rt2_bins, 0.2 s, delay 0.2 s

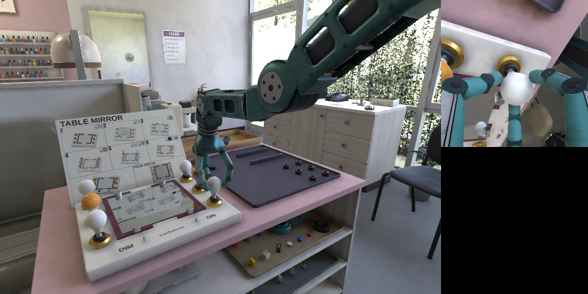R 608 33 96, -26 4 -97, -95 14 26, 43, tips 0 -29 152, 28 16 152, -25 14 153. Base. Camera 10 359 427, 82 -49 -30, -51 -86 -2

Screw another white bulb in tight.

0 128 127 128 128 128 118 212 128 128 127 128 128 128 133 125 127 128 128 128
